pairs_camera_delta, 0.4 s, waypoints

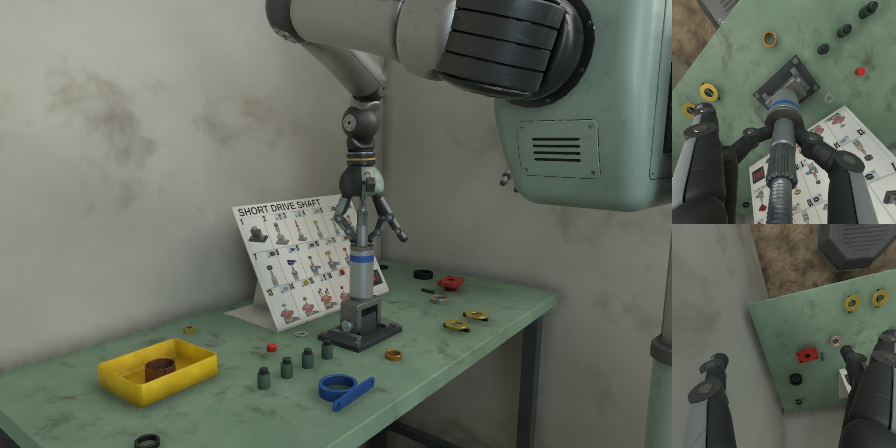R 506 -102 1367, 0 99 16, -75 10 -66, 126, tips 0 -76 145, 23 102 130, 0 74 147, -23 102 130. L 54 24 1113, 2 98 18, -100 3 -8, 18, tips 0 18 144, 23 -84 143, 0 -17 146, -23 -87 141. Base. Camera 423, 0 -99 -16

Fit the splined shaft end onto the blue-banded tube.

R: position x=+0 y=+0 z=-1 rotation rx=+0.1 ry=+0.0 rz=+0.0 thumb thumb_x=+0 thumb_y=+1 thumb_z=+0 index index_x=+0 index_y=+1 index_z=-1 ring ring_x=+0 ring_y=+1 ring_z=-1 | L: position x=+0 y=-1 z=-1 rotation rx=-0.2 ry=+0.1 rz=-0.1 grip=+2 thumb thumb_x=+0 thumb_y=+1 thumb_z=+0 index index_x=+0 index_y=-1 index_z=+0 middle middle_x=+0 middle_y=-1 middle_z=+1 ring ring_x=+0 ring_y=-1 ring_z=-1 | base forward=+0 left=+0 turn_left=+0.0
